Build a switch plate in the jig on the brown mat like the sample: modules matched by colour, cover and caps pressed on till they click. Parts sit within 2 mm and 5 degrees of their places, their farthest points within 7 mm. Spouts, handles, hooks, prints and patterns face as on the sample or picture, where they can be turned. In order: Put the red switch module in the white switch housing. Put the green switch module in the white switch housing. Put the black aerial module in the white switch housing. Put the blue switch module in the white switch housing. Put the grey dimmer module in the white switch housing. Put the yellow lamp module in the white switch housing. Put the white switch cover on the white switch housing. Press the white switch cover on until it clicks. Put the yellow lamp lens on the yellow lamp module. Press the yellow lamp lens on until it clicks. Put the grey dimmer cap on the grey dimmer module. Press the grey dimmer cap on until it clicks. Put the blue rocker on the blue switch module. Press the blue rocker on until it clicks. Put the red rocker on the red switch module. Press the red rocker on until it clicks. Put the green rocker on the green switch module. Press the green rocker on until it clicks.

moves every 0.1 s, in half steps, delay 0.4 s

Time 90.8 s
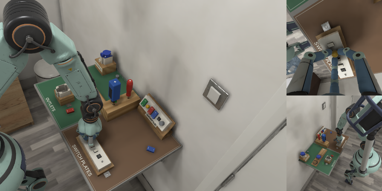C548 R473730384496600496595503470018t500484646i516509646m486510646e441589375

R500482500508500494500
R500486500507500492500
hold
R500498500
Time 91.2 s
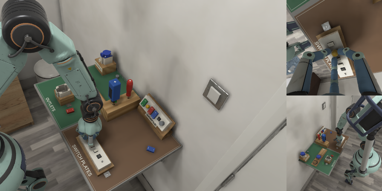C548 R473728384496600496596503471021t500481647i516509647m484510646e441588374

hold
hold
Rt500505500i496498500m504498500
hold
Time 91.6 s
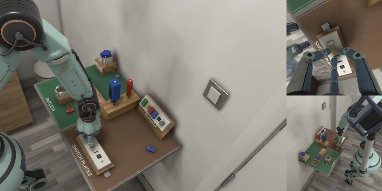C548 R473726384500600500596500471022t500481647i517509646m484510646e438585372

Rt500505500i496498500m504498500
Rt500505500i496498500m504497500
Rt500505500i496498500m504497500
Rt500505500i496498500m504497500
Rt500505500i496497500m504497500
